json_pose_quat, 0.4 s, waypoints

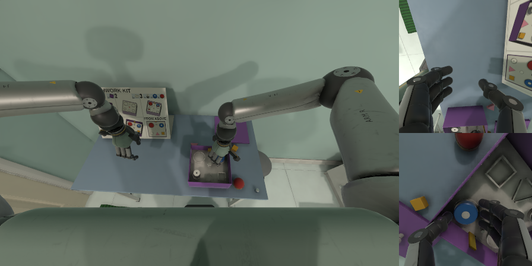R 421 -107 849, -1 -3 -100, -69 73 -2, 53, tips 0 -35 145, 23 33 147, 0 36 147, -23 33 147. L 417 301 937, 0 -1 -100, 98 -21 0, 49, tips 0 34 145, 23 -33 146, 0 -33 147, -23 -33 147. Base. Head 0 56. Camera 126 2 1503, 56 0 -83, 0 -100 0
{"right": {"position": [0.421, -0.107, 0.849], "rotation": [0.009, 0.368, -0.930, 0.013], "gripper": 0.053, "thumb": [0.000, -0.035, 0.145], "index": [0.023, 0.033, 0.147], "middle": [0.000, 0.036, 0.147], "ring": [-0.023, 0.033, 0.147]}, "left": {"position": [0.417, 0.301, 0.937], "rotation": [0.003, 0.779, 0.627, -0.004], "gripper": 0.049, "thumb": [0.000, 0.034, 0.145], "index": [0.023, -0.033, 0.146], "middle": [0.000, -0.033, 0.147], "ring": [-0.023, -0.033, 0.147]}, "base": [0.000, 0.000, 0.000], "head": [0.000, 0.977]}

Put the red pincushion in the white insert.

{"right": {"position": [0.421, -0.107, 0.889], "gripper": 0.060, "thumb": [0.000, -0.041, 0.145], "index": [0.023, 0.038, 0.147], "middle": [0.000, 0.039, 0.146], "ring": [-0.023, 0.038, 0.147]}, "left": {"position": [0.417, 0.301, 0.938], "index": [0.023, -0.032, 0.146], "middle": [0.000, -0.032, 0.147], "ring": [-0.023, -0.032, 0.147]}, "head": [0.008, 0.975]}
